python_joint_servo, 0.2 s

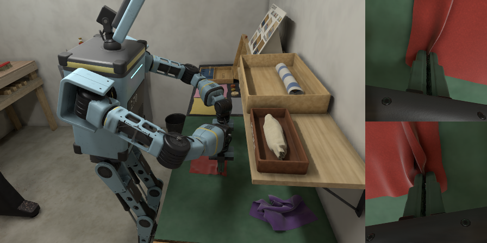R joints 75 19 -93 77 68 -74 -26, 468 -83 22, 0 0 -100, 100 -3 0, 3. L joints 73 28 -90 80 68 -74 -39, 480 160 21, 0 0 -100, -100 6 0, 3. Torso joints 505. Base. Camera 463 -976 833, -15 84 -52, 99 13 -8
right.servo_j([1.301, 0.323, -1.616, 1.343, 1.184, -1.299, -0.459])
right.gripper.move(0.003)
left.servo_j([1.276, 0.489, -1.563, 1.390, 1.181, -1.287, -0.673])
left.gripper.move(0.003)
torso.move(0.505)
base.move(0.000, 0.000, 0.000)

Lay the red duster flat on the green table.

right.servo_j([1.303, 0.322, -1.615, 1.339, 1.187, -1.302, -0.462])
right.gripper.move(0.001)
left.servo_j([1.279, 0.488, -1.561, 1.389, 1.183, -1.290, -0.674])
left.gripper.move(0.000)
